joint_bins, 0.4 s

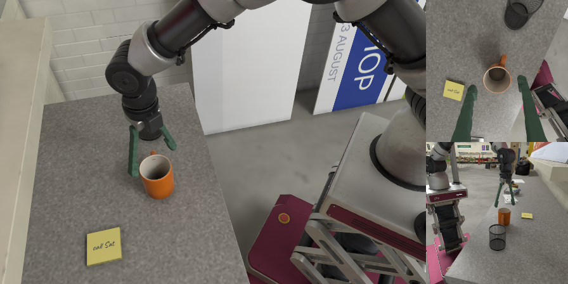R joints -36 43 -10 90 9 46 37, 544 278 914, 1 0 -100, -25 -97 0, 96. Torso joints 202. Camera 193 591 1516, 33 -55 -77, -86 -52 0

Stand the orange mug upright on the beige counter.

127 110 126 119 124 154 131 255 128
